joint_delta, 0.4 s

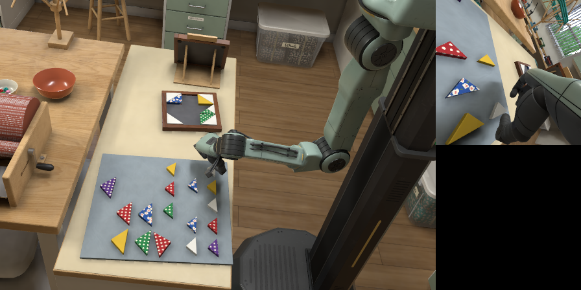R joints -15 -7 115 -43 -100 43, 433 -52 44, -25 -26 -93, 69 -72 2, 28, tips 22 24 129, 22 89 130, 8 52 89, -13 49 79. Torso joints 671. Base. Camera 514 1056 1169, -6 -73 -68, -99 -4 13

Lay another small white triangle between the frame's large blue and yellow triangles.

R468505476500475535501t500501500i500500500m500500500r500500499 B500500500
